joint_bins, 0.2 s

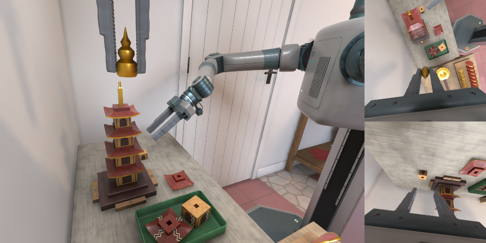R joints 83 14 -103 106 30 -54 74, 649 147 110, 58 50 -64, -66 75 0, 58. L joints -30 123 38 94 118 -91 141, 542 487 377, 0 1 -100, -88 -47 0, 26. Torso joints 619. Base. Camera 404 718 396, 22 -91 -35, -96 -26 6

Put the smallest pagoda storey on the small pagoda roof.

124 130 125 123 123 135 127 115 128 128 128 128 128 128 128 1 128 128 128 128
